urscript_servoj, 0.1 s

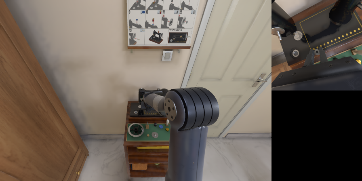R joints -9 28 90 -12 38 25, 581 52 104, 43 -7 -90, -13 -99 1, 20. Torso joints 356. Base. Head 0 32. Camera 31 154 644, 85 0 -53, 0 -100 0
servoj([-0.1560, 0.4881, 1.5639, -0.2168, 0.6637, 0.4319])
rq_move(210)
set_torso([0.356])
set_base([0.000, 0.000, 0.0000])
set_head([0.0011, 0.5582])

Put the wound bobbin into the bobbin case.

servoj([-0.2319, 0.5403, 1.4926, -0.2009, 0.6818, 0.4232])
rq_move(223)
